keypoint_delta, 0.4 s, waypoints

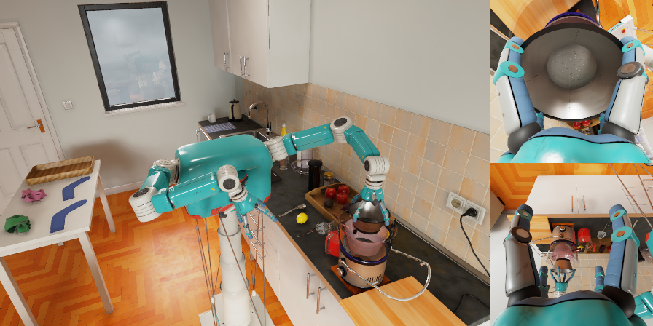R 5 652 898, 41 90 15, 36 -31 88, 126, tips 0 -73 123, 72 0 123, 0 72 123, -72 0 123. L 450 719 996, -1 100 0, -86 -1 -51, 126, tips 0 81 118, 79 0 119, 0 -81 118, -83 0 117. Base. Camera 1046, -2 43 90, 100 6 0

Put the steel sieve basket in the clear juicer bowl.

R500500500 L500502500t499482507i471503509m496531509r530503510 B500500500
